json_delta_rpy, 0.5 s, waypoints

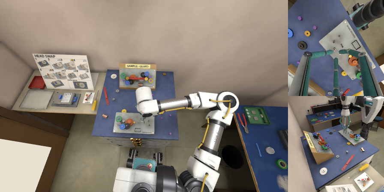R 398 45 83, 0 1 -100, -46 89 1, 26, tips 0 -19 199, 17 10 199, -17 10 199. Base. Camera 112 5 907, 47 6 -88, 13 -99 0

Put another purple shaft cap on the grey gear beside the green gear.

{"arm": {"position": {"x": 23.4, "y": -122.7, "z": -33.7}, "rotation": {"roll": -0.5, "pitch": 0.0, "yaw": -3.7}, "thumb": {"thumb_x": 0.0, "thumb_y": -0.2, "thumb_z": 0.0}, "index": {"index_x": -0.8, "index_y": -0.7, "index_z": -0.1}, "middle": {"middle_x": -0.2, "middle_y": -0.8, "middle_z": -0.1}}}
